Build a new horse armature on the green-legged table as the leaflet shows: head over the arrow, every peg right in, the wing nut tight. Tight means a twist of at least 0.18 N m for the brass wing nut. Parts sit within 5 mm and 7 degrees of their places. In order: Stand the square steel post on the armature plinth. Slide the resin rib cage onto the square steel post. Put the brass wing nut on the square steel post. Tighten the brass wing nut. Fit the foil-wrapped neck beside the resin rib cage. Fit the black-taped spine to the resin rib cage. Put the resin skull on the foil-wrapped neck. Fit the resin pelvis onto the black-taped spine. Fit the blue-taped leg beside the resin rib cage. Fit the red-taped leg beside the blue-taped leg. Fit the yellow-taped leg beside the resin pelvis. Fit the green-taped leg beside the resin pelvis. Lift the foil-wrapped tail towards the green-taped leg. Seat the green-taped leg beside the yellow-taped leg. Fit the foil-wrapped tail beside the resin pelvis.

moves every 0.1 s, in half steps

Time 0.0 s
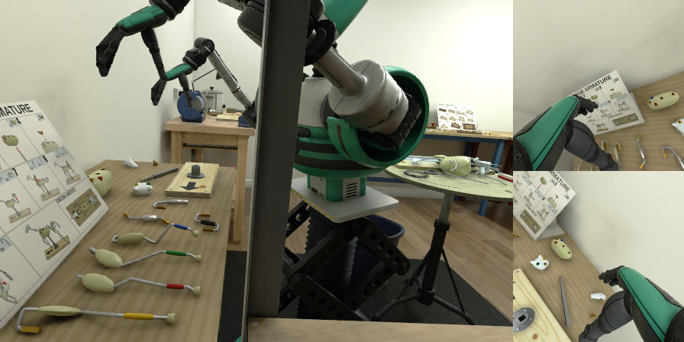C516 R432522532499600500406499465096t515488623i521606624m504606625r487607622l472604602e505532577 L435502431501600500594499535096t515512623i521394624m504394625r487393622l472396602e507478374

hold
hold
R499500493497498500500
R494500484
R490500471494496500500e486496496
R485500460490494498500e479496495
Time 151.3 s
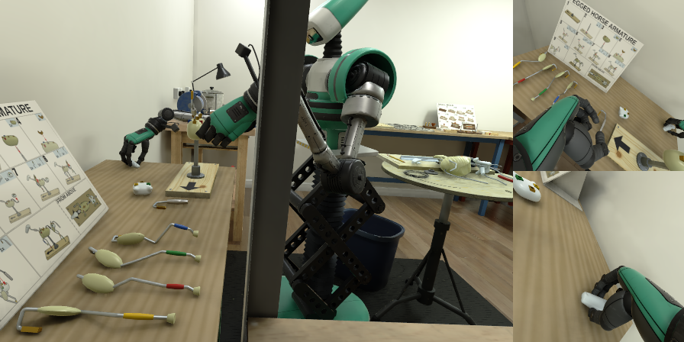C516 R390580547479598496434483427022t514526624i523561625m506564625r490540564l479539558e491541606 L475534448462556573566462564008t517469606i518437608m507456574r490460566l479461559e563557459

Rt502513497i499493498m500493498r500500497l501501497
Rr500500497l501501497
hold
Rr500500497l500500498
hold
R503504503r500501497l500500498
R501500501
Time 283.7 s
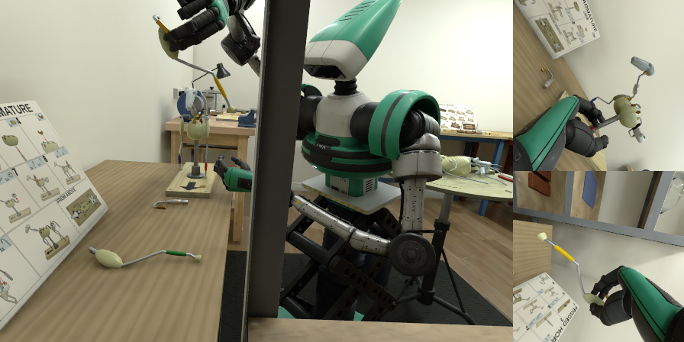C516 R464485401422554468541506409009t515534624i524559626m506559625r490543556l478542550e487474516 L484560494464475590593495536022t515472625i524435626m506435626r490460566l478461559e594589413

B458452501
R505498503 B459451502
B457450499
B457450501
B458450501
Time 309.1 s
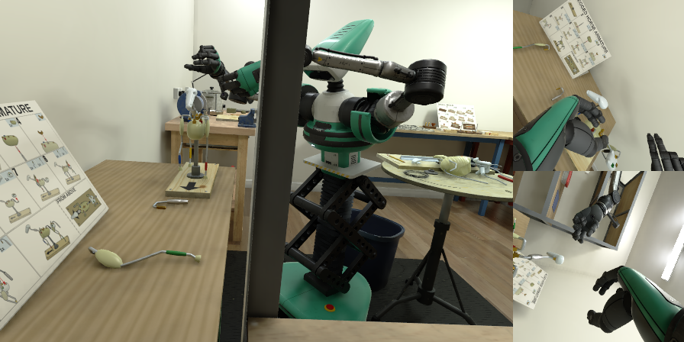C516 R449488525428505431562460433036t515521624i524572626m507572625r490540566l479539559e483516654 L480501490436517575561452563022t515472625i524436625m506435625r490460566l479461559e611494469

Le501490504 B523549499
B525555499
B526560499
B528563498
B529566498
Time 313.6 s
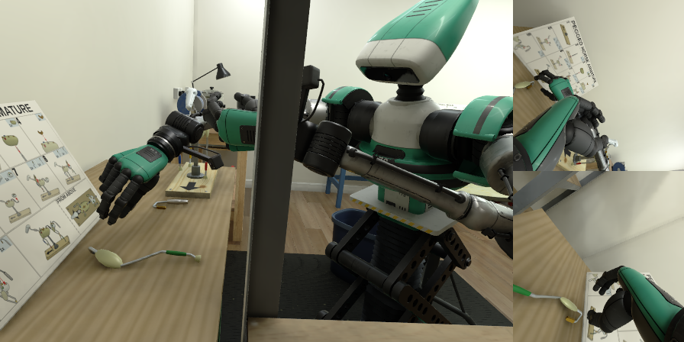C516 R442562385454587479488471405036t515521624i524572626m507572625r490540566l479539559e499525496 L489512400471467590595477522022t515472625i524435625m506435625r490460566l479461559e605545353

R510560491508504479500 L549528456510468520500
R506540495505502488500 L548528457509470519500
R503516497 L546526461509472519500
R500504500501500499500 L542522465509476516500
R500498500 L530516473508482512500
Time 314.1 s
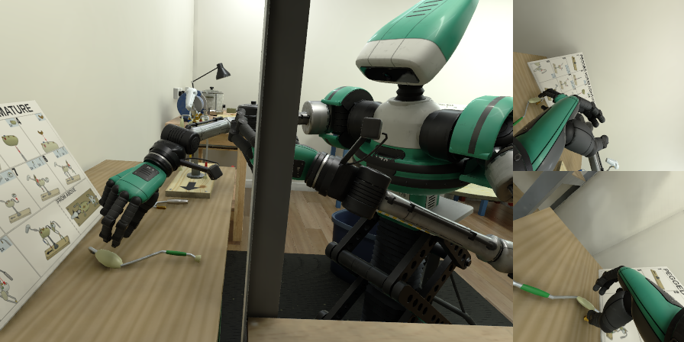C516 R443570384461591483485476404036t515521624i524572626m507572625r490540566l479539559e501528491 L500518389455455577589488545022t515472625i524435625m506435625r490460566l479461559e622561356

L519510483505488509500
L507504493503494506500
hold
hold
L500500500
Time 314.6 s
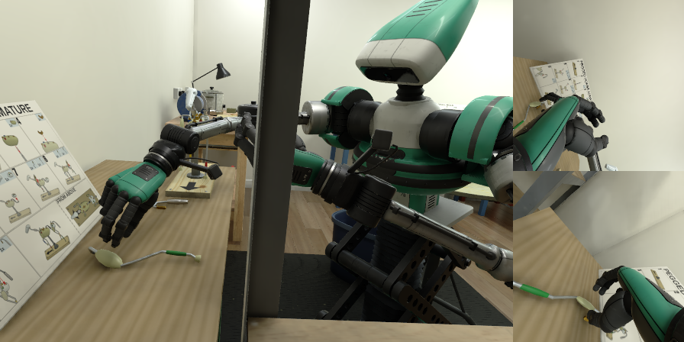C516 R443570384461591483485476404036t515521624i524572626m507572625r490540566l479539559e501528491 L501519387454453575587490548022t515472625i524435625m506435625r490460566l479461559e624566359

hold
hold
hold
R500496500 L501496501
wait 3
R499506499
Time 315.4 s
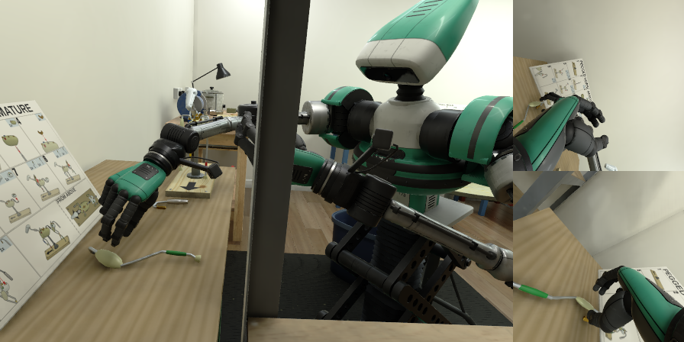C516 R443569384461591483485476404036t515521624i524572626m507572625r490540566l479539559e501528491 L501518387454452575587490548022t515472625i524435625m506435625r490460566l479461559e624566359

R496512496
R492522494500502500500
R488528492499502501500
R488532492
R489528494
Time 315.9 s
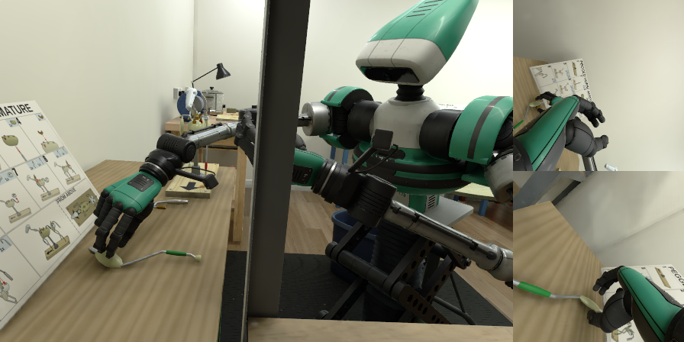C516 R441575382461591483484475404036t515521624i524572626m507572625r490540566l479539559e502531487 L501518387454452575587490548022t515472625i524435625m506435625r490460566l479461559e624566359

R490522495
R495518497
R496512498
R496506498
hold
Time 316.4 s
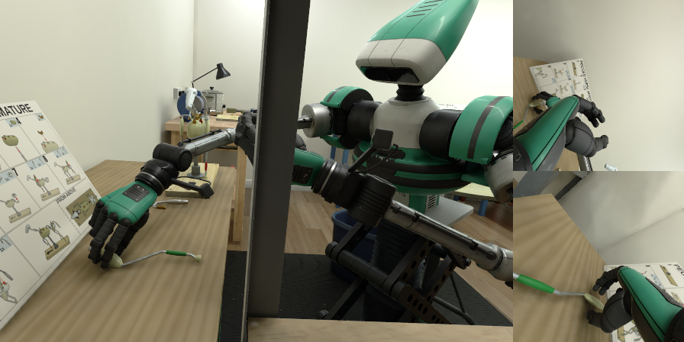C516 R439579381461590483484475404036t515521624i524572626m507572625r490540566l479539559e504534484 L501518387454452575587490548022t515472625i524435625m506435625r490460566l479461559e624566359

hold
hold
Rt501505500i500494500m500495500
hold
Ri500494500
Rt501504500i500494500m500495500
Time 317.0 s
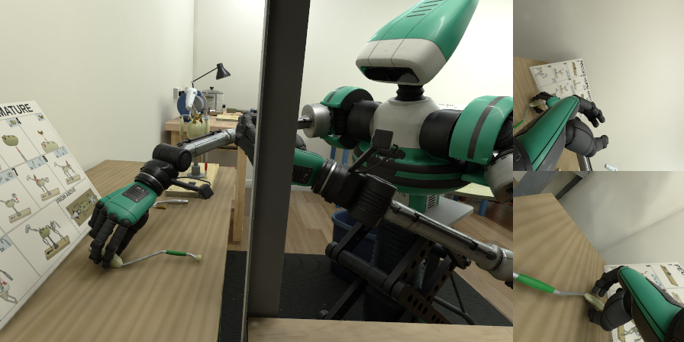C516 R439579381461590483484475404026t515526624i524566626m507568625r490540566l479539559e504534484 L501518387454452575587490548022t515472625i524435625m506435625r490460566l479461559e624566359

Ri500494500m500495500
Rt500503500i500494500m500495500
Rt500503500i500494500m500495500
Rt500504500i500494500m500495500
Ri499497499m500495500
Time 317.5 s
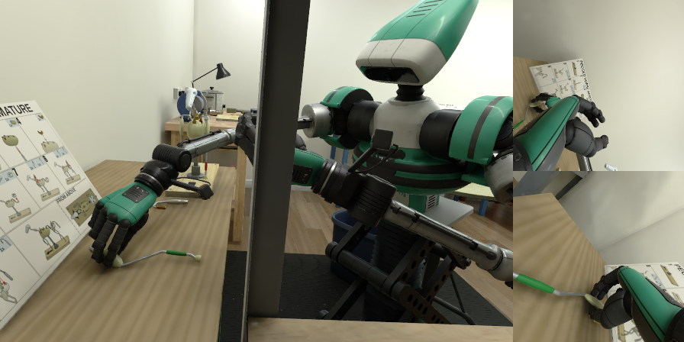C516 R439579381461590483484475404015t515529624i525559626m507560625r490540566l479539559e504534484 L501518387454452575587490548022t515472625i524435625m506435625r490460566l479461559e624566359

Rt500499500i499499499m500495500
Rm500495500
Rt501504499i499496499m500499499
Rt501510498i499494499m499498498r500500498l500501499
Rt502514497i499493499m499498498r500500497l501500497
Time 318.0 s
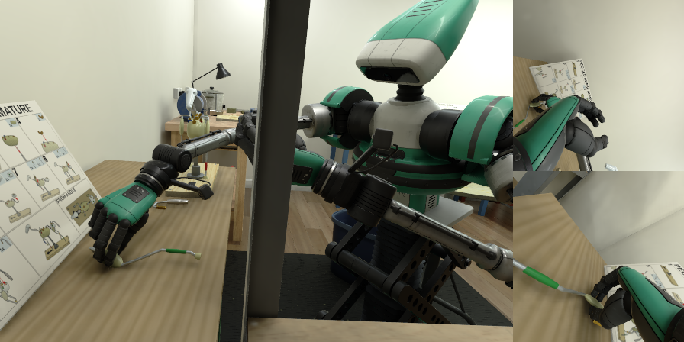C516 R439579381461590483484475404013t515529624i523557626m507557625r490540566l479539559e504534484 L501518387454452575587490548022t515472625i524435625m506435625r490460566l479461559e624566359

Ri499493498m499496498
Ri499492497r500500497l501500497
Ri498491497m500495498r500500497l500500497
Rt501510497
Rr500500497l500500498
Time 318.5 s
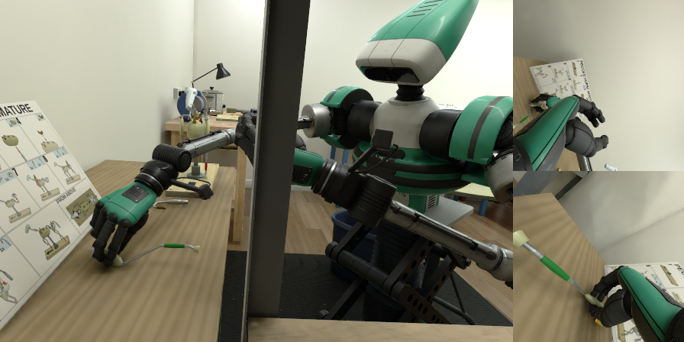C516 R439579381461590483484475404009t515532624i524557626m506556625r490540561l479539555e504534484 L501518387454452575587490548022t515472625i524435625m506435625r490460566l479461559e624566359

Rt501511497l500501498 L501498501
R500496500r500501497 L507494499500500503500
R500488500i499491496l500501498 L517488498501502504500
R500474500 L531482496502504509500
R501458501499498501500r499501498l500501499 L543474494502506511500
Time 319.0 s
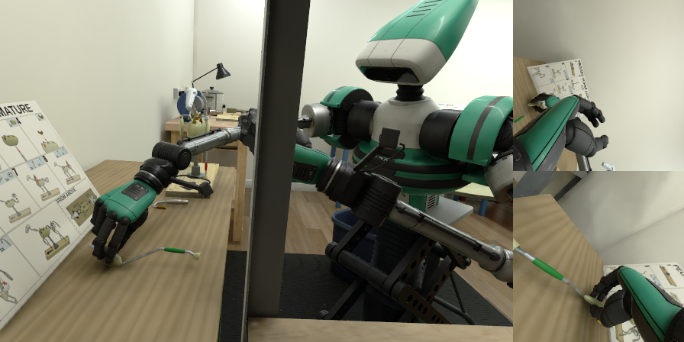C516 R439577381461590483484475404009t514532624i524555625m506556625r490541557l479540552e503533484 L504516386456451575588493547022t515472625i524435625m506435625r490460566l479461559e626568360

R505446506495494507500e487474528 L551472494502506514500
R508440512494488511500 L551472494502506514500
R510444520491482516500t503512497i498494498r500502499l500501499 L540478497502506511500e510528523
R516450526488478519500 L526484499501504507500e503522519
R517454531485476522500 L511492498501502504500e499514511
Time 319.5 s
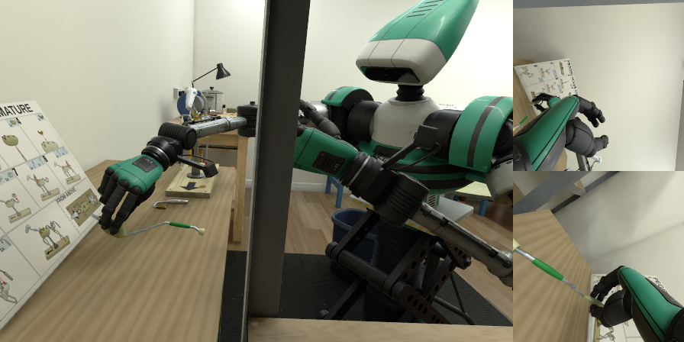C516 R441564385454584472498468405009t514532624i524556625m506556625r490543556l478542551e500529496 L515510385464446576590500543022t515472625i524435625m506435625r490460566l479461559e630573364

R517454531484474525500 Le500506506
R518454529483472526500
R520454528484472525500
R524450530484474525500
R531444531484474525500t501511497i499492497
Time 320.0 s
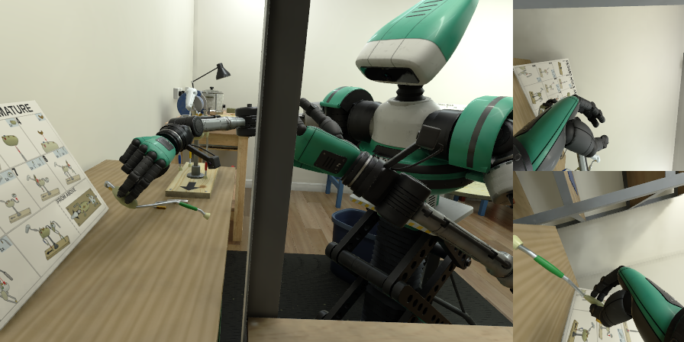C516 R445551391446568450528458413009t515533624i523556625m506556625r490543556l478542550e498532512 L516510385465445576591501543022t515472625i524435625m506435625r490460566l479461559e630574365

R543434536484474525500 L501500501
R553424538484472525500
R559418539484472525500
R562418536484474525500e510512547
R562416536483474523500e510508542
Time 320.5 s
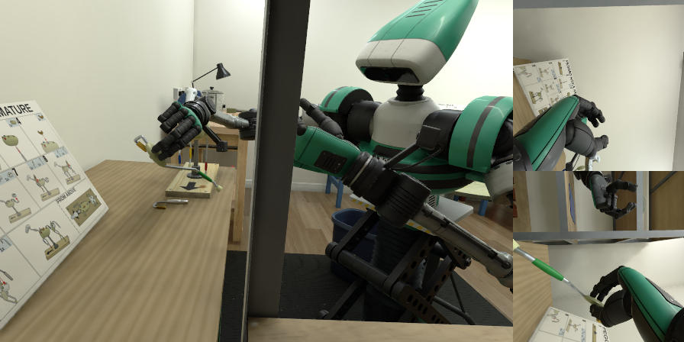C516 R459532400446547430556457429008t514532624i524555625m506557625r490543556l478542550e501537526 L516510385465445576590501543022t515472625i524435625m506435625r490460566l479461559e630574365

R562416536483472523500
R560416535484472525500
R556420530484472525500
R551424524484472525500
R546428518484472525500e499508493
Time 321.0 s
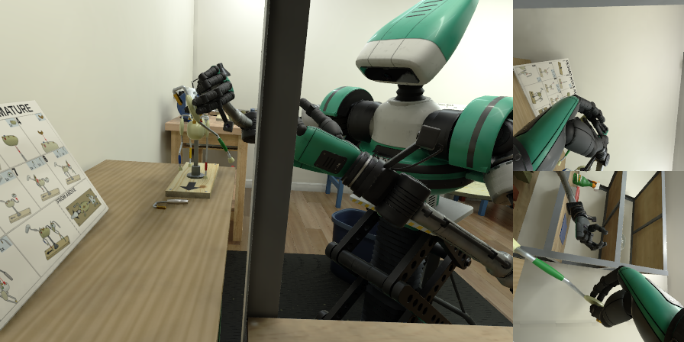C516 R474511408457526414579464450008t514532624i524555625m506557625r490543556l478542550e503540531 L516510385465445576590501543022t515472625i524435625m506435625r490460566l479461559e630574365

R542432514483474526500e497506484
R540432512482472524500e496506477
R539434511483472523500
R538434509484474525500t503511497i498492497
R535438509486476523500
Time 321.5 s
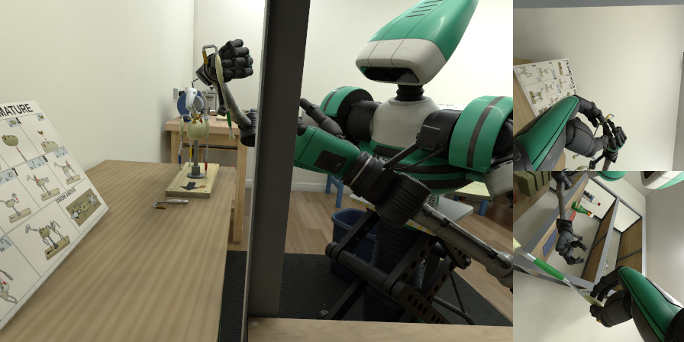C516 R485493411475505403594478474008t514532624i524555625m506556625r490543556l478542550e501541525 L516510385465445576590501543022t515472625i524435625m506435625r490460566l479461559e630574365

R531446507486478520500
R524458506489484515500
R517472504494488511500
R508486503
hold
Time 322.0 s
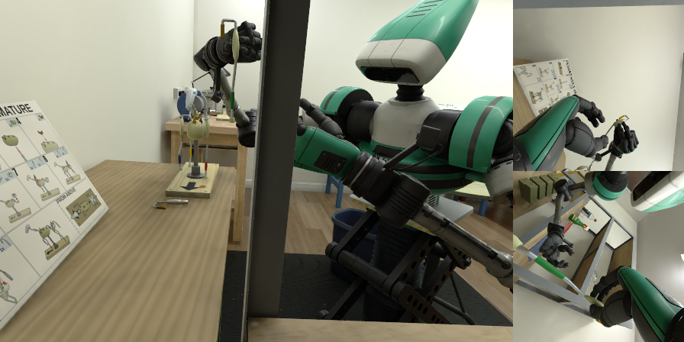C516 R491484412488495401599489489008t515532624i524555625m506556625r490543556l478542550e500539519 L516510385465445576590501543022t515472625i524435625m506435625r490460566l479461559e630574365

hold
hold
B499498497
B497492487
B494483472
B491473457
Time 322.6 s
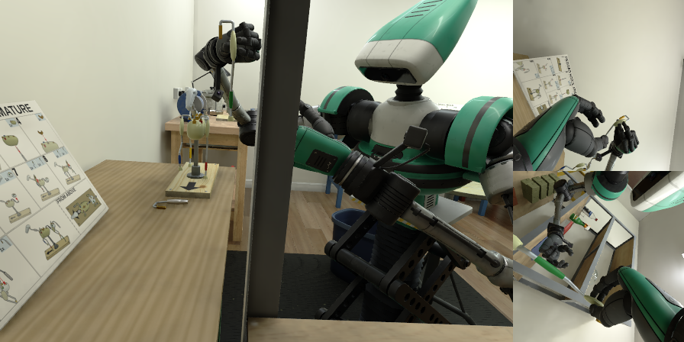C516 R489484418484496401598489485008t515532624i524555625m506556625r490543556l478542550e501539527 L512510390468444577592501539022t515472625i524435625m506435625r490460566l479461559e625574368

B488465445
B485459435
B482455427
B481453422
B481453422
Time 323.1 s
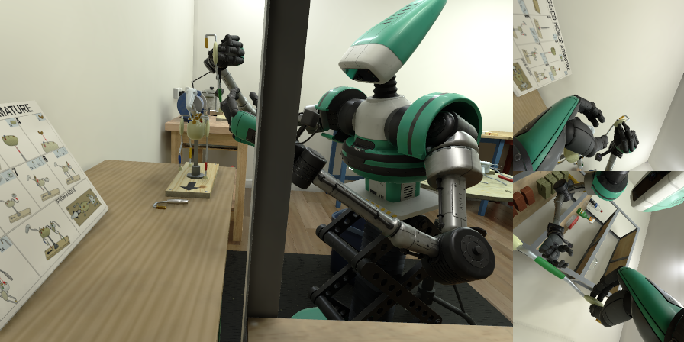C516 R476484472462495408592489463008t515532624i524555625m506556625r490543556l478542550e513539573 L492510439486445582599501517022t515472625i524435625m506435625r490460566l479461559e597574390

B481454424
B482456430
B486462439
R488506508 B490469451
Ri497491497m500496499 B493478465
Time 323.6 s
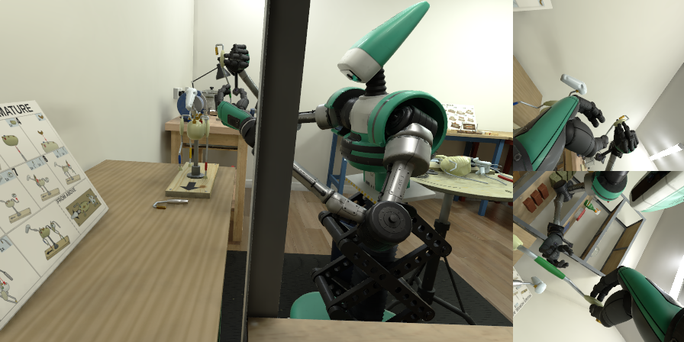C516 R476484527442495419581488443008t515532624i524555625m506556625r490543556l478542550e535540616 L485509491506445583600501494022t515472625i524435625m506435625r490460566l479461559e574574418

B495488480
hold
hold
hold
hold
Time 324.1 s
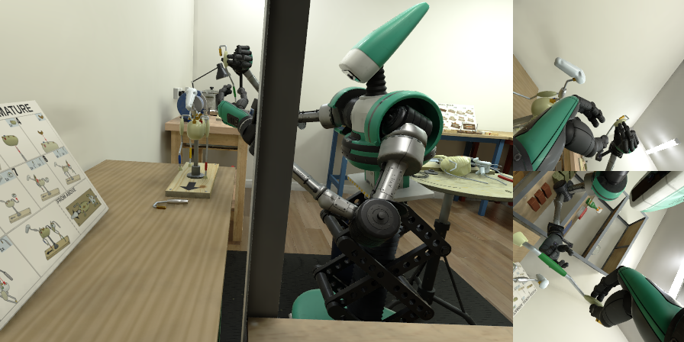C516 R478483533439495421579489440008t515532624i523555626m507556625r490543556l478542550e540540621 L485510497509445583600501491022t515472625i524435625m506435625r490460566l479461559e572574423

hold
hold
hold
hold
hold
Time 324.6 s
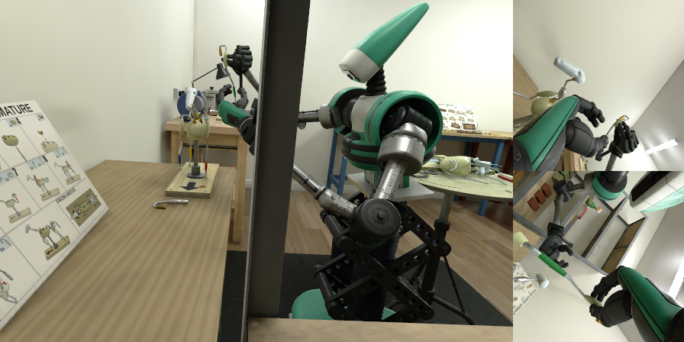C516 R478483533439495421579489440008t515532624i523555626m507556625r490543556l478542550e540540621 L485510497509445583600501491022t515472625i524435625m506435625r490460566l479461559e572574423

hold
R498498510496498501500 L503500516
R499492517491494502500t501512496 L508496530499498501500
R501484528486490505500 L517492552498496504500
R502476538480486507500 L526490571497496505500
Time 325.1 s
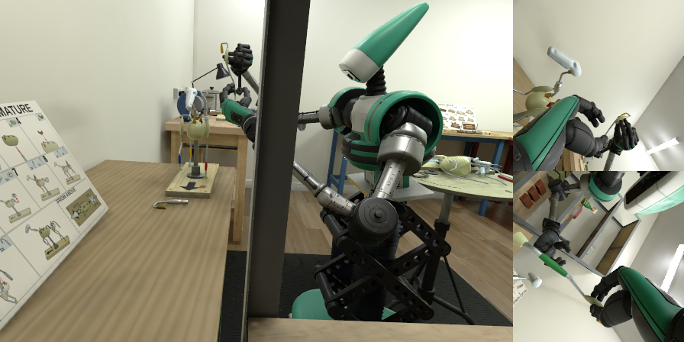C516 R479480537443488419582487445008t514533624i523555626m507556626r490543556l478542550e540541621 L488508504508446584600503492022t515472625i524435625m506435625r490460566l479461559e571573423

R502468547475484509500t502511497m499496498e484530461 L533488588495494507500
R501464550473482508500e476536443 L538486597495494507500
R501466550471480510500e472532436 L541484600495494507500
R501470550472480511500e475524436 L540484599495492507500
R503488548477482513500e481518442 L538484600495492507500e450458507
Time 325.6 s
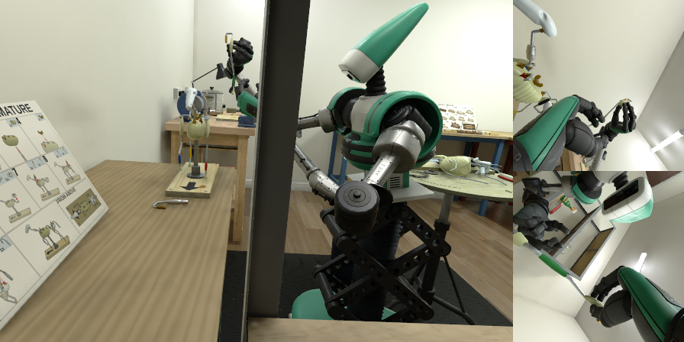C516 R481471549459464416591484462008t514532624i523555626m506556625r490543556l478542550e535549609 L499504528507449586600510498022t515472625i524435625m506435625r490460566l479461559e560565422

R505506544485486516500e486516451 L540484599495494507500e451468523
R501526531495492518500e492516464 L536490586495494507500e459478526
R498536513503500516500 L529496563497494505500
R489534488512512511500 L517508522497496503500
R485524471517522504500 L505518482499498501500
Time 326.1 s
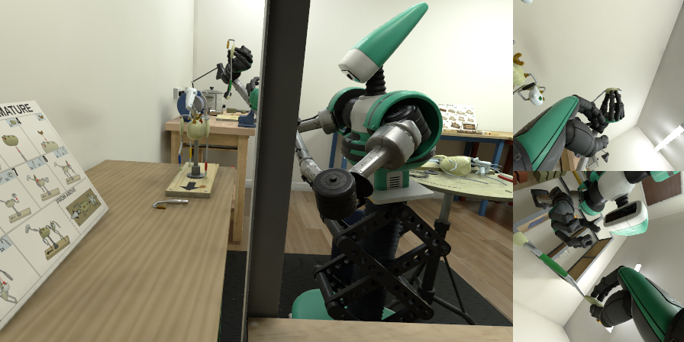C516 R481477552464460416592496462008t514532624i523555626m506556625r490543556l478542550e534552603 L506503542505452588599514502022t515472625i524435625m506435625r490460566l479461559e550561430

R482516459521528500500 L492530440500498500500
R481512455520530498500 L485536414503500497500
R481510455519528497500 L484538404
R482510462516524497500 L483538406503502497500
R486508472511518498500 L481540407
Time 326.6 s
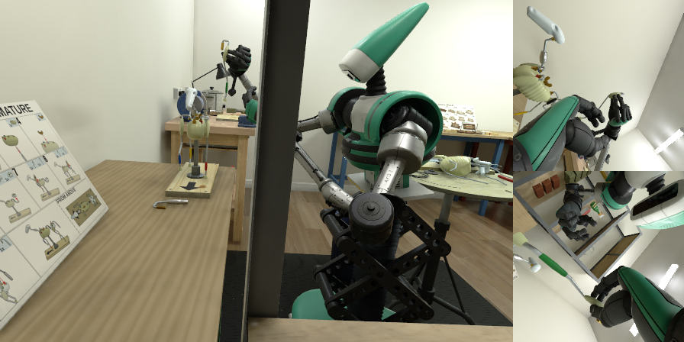C516 R476479541444474421581502442008t514532624i523555626m506556625r490543556l478542550e535552606 L503511520505450586599513502022t515472625i524435625m506435625r490460566l479461559e569571421

R488508484507514499500 L477544405502498496500
L476544404503498495500
R496504501501502499500 L478536412504500496500e577550550
L472524439506502495500e538524528
R496502501 L465508475505502493500e502504509
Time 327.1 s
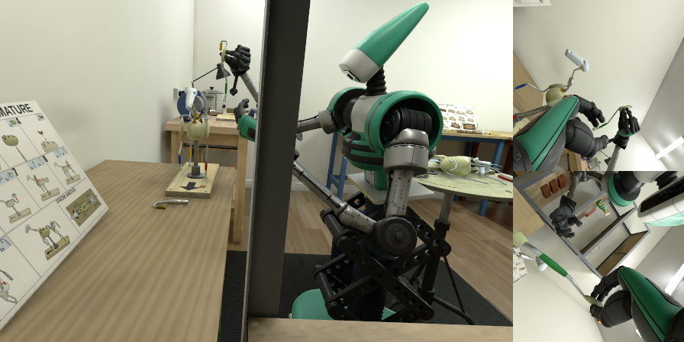C516 R476480539440476423578503438008t514532624i523555626m506556625r490543556l478542550e535552607 L498519499503448585600509502022t515472625i524435625m506435625r490460566l479461559e589587432

L455488522508504491500e463490498
L447474555508504488500e434474486
L443464578509506486500e415456477
L441460585508506485500e404436471
L443460586508506485500
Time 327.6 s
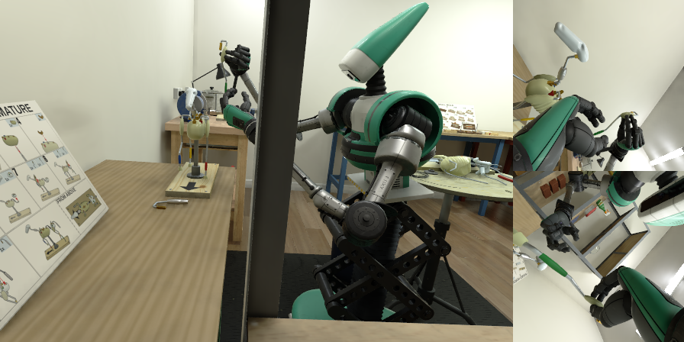C516 R475480539440476423578503438008t514532624i523555626m506556625r490543556l478542550e535552607 L485511515501442581600499497022t515472625i524435625m506435625r490460566l479461559e569578430

L443462583508506485500e403412479
L446466578506504486500e415416492
L449470569505504488500e430430506
L462478553503502489500e454450509
L474486537502502490500
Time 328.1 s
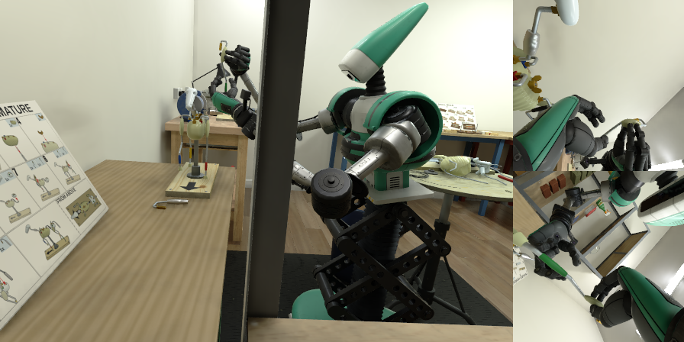C516 R475480539440476423578503438008t514532624i523555626m506556625r490543556l478542550e535552607 L475503530499438578599490493022t515472625i524435625m506435625r490460566l479461559e548561433

L486494520
hold
hold
hold
hold
hold
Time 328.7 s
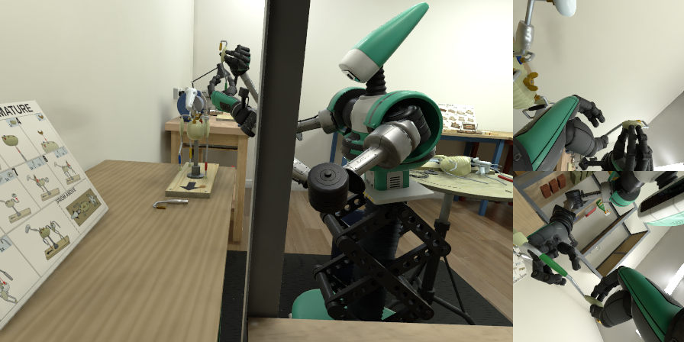C516 R475480539440476423578503438008t514532624i523555626m506556625r490543556l478542550e535552607 L473502533498438578599488492022t515472625i524435625m506435625r490460566l479461559e546558434

Rt501511497i499490496
R496506504 L494504503
R494506505 L493506504
R494506505
hold
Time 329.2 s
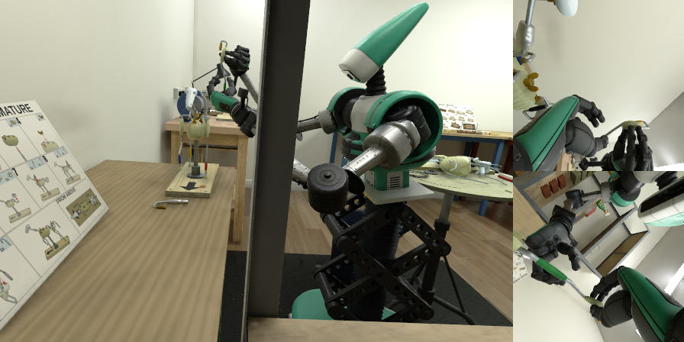C516 R475480540440476423578503438008t513532624i524554625m506556625r490543556l478542550e535552607 L473503533498438578599488493022t515472625i524435625m506435625r490460566l479461559e546559434

hold
hold
L494498508500504503500
L491494514498510507500
L486490520498516510500
L482488524498520513500t500497500i500503500m500503500
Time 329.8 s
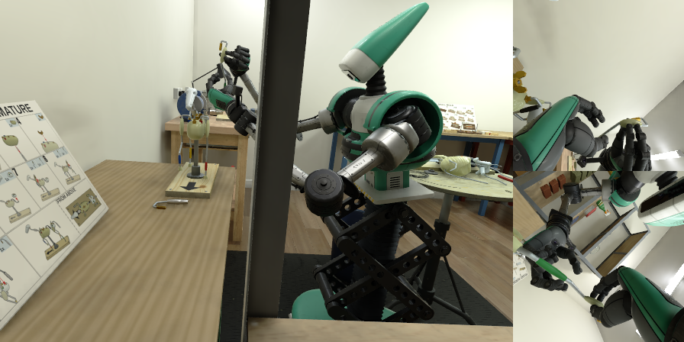C516 R475480539440476423578503438008t513532624i524554625m506556625r490543556l478542550e535552607 L472501536508438578599493484022t515472625i524435625m506435625r490460566l479461559e546564442

Rt503511497m500495497 L483486526498520513500t501496499i499501500m500501500
L487486525498516510500t501491498i499503499m500503499r500500498l500500499
L494486524500510506500t500498500i500501500m500501500r499500500l500500501
L499490520t500495499i500503500m500503499r500500499l500500499
L501492516t500493498i500504499m500504499r500500498l500500498
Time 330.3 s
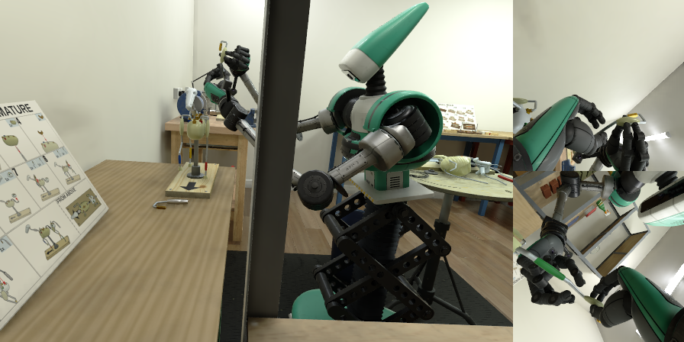C516 R475480540440476423578503438008t514532624i524554625m506556625r490543556l478542550e535552607 L471497541520440577597499474012t515465624i524438625m506439625r490460565l479461559e544568456

L499496511t500501500i500499500m501500500r500500501l501500500
L497498508t500505501i500499500m500499501l500500501
Li500498501
hold
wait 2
Lt500498500i500502500m500503500
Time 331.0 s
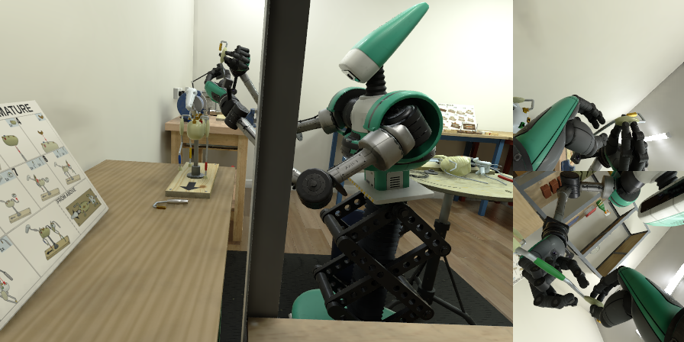C516 R475480540440476423578503438008t514532624i524554625m506556625r490543556l478542550e535552607 L471496542520440577597499475015t515468624i524438625m506438625r490460566l478461560e543567457

Lt500495500i500505500m500505500
Lm500505500
Lt500496500i500505500m500505500
Lt500496500i500505500m500505500
Lt500496500i500505500m500505500
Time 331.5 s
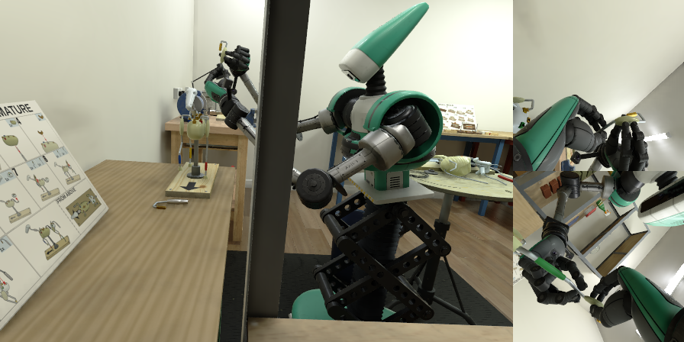C516 R475480540440476423578503438008t514532624i524554625m506556625r490543556l478542550e535552607 L471496542520440577597499475004t515463625i524445626m506445626r490460566l478461560e543567456

Lt500501500i500506500m500500499
Lt500496498i499502499m500503498
Rt503511497m500496498 Lt501490496i499503498m500504497r500500497l501500498
Lt501485495i498504497m500506497
Lr500500497l501500497
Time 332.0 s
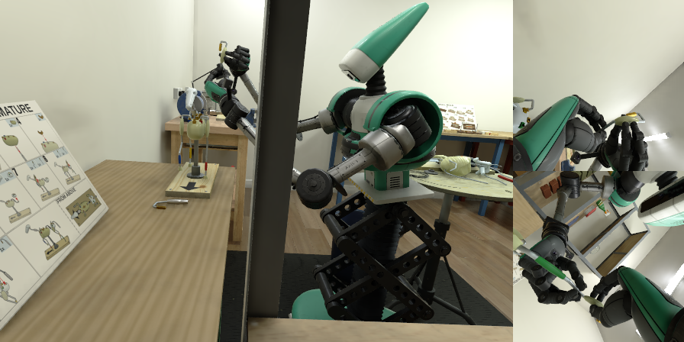C516 R475480540440476423578503438008t514532624i524554625m506556625r490543556l478542550e535552607 L471496542520440577597499475002t515462624i523446625m507446625r490460564l479461558e543567456

Lt501488496i499505498r500500497l501500497
Lm499506497r500500497
Lr500500497l500500498
Lr500500497l500500498
hold
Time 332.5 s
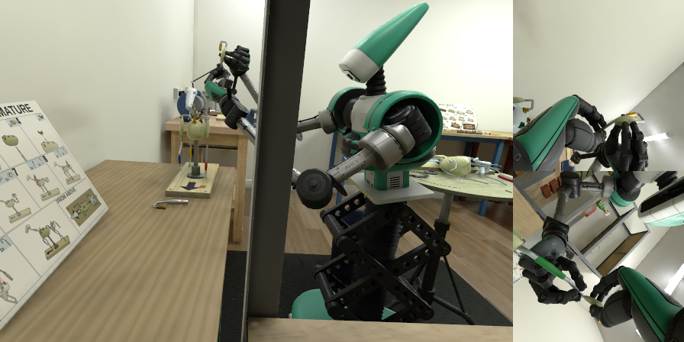C516 R475480540440476423578503438008t514532624i524554625m506556625r490543556l478542550e535552607 L471496542520440577597499475001t515462624i524446625m506446625r490460560l479461555e543567456

Lr500499497l500499498
hold
L496504501
Lr500499499l500499499
Rm500497499
hold
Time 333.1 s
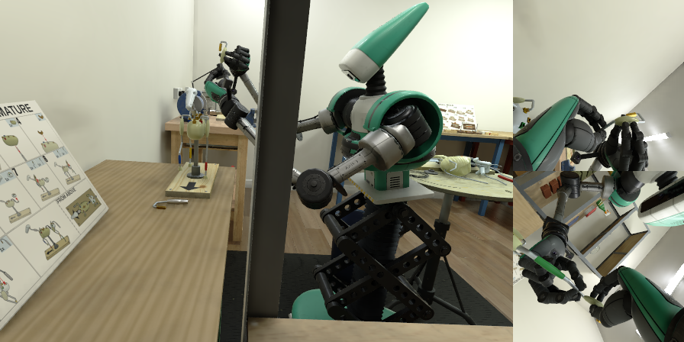C516 R475480540440476423578503438008t515532624i524554625m507556625r490543556l478542550e535552607 L471496542520440577597499475001t515462624i524446625m506446625r490459557l478459552e543567456

Lr499499499l500499499
L497504503
Lt501494498i499503499m500503499r500499500
Lt499500500i500501500m500501500r501501501l500501501
Lt500501500i500499500m500499500
Lt500501500i500498500m500498500
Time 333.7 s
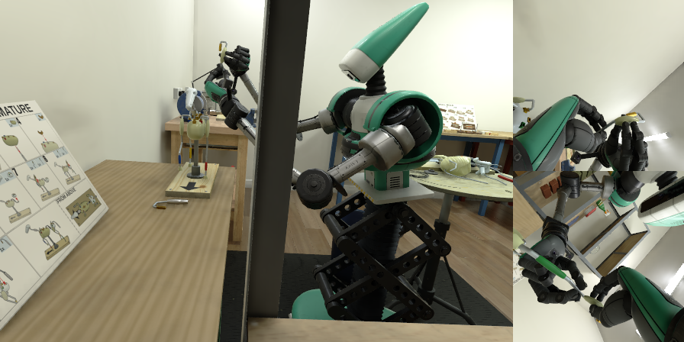C516 R475480540440476423578503438008t515532624i524554625m507556625r490543556l478542550e535552607 L471496542520440577597499475004t515464624i524445626m506445625r491459557l478459552e543567456

Lt500502500i500497500m500497500
Lt500502500i500497500m500497500
Lt500503500
Lt500501500i500497500m500497500r500501502l501501502
Lt500501500r499499504l501502503
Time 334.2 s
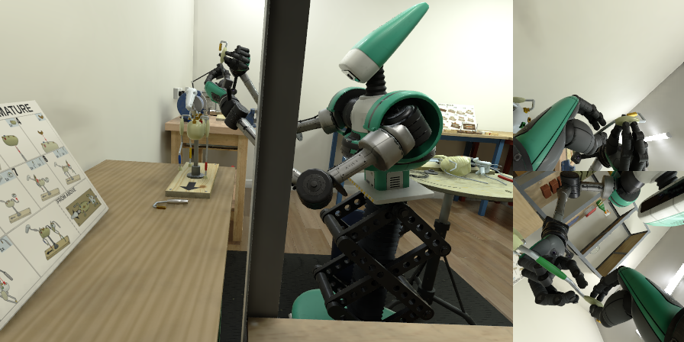C516 R475480540440476423578503438008t514532624i524554625m507556625r490543556l478542550e535552607 L471496542520440577597499475010t515466624i524442625m506441625r491459558l478460552e543567456

Lr499500505l501501505
Lr499500504
Ll500500503
Lr500500502
Lr500500502l500500502
Lr500500502
L496504501r500500502
